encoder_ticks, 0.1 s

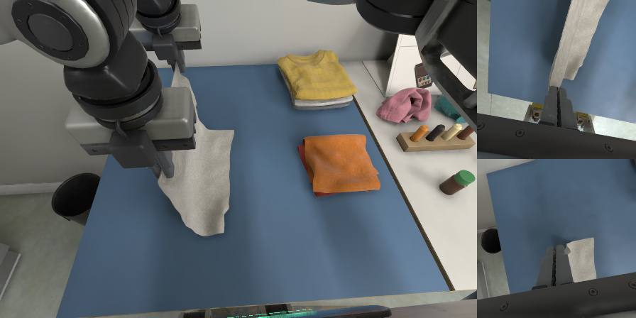R joints 99 -4 -99 65 81 -78 -108, 547 77 267, 38 -1 -93, -2 -100 0, 2. L joints 114 32 -102 132 103 -78 -85, 295 81 274, 5 0 -100, -1 -100 0, 2. Torso joints 443. Base. Head -5 55. Camera 112 -6 545, 57 -5 -82, -9 -100 0
3176,1999,921,2785,2974,1164,819,2,3346,2413,882,3544,3217,1164,1086,2,443,0,0,2048,1991,2673

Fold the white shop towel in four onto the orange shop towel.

3149,1956,912,2736,2959,1180,819,4,3322,2455,851,3569,3174,1174,1071,0,443,0,0,2048,1991,2673
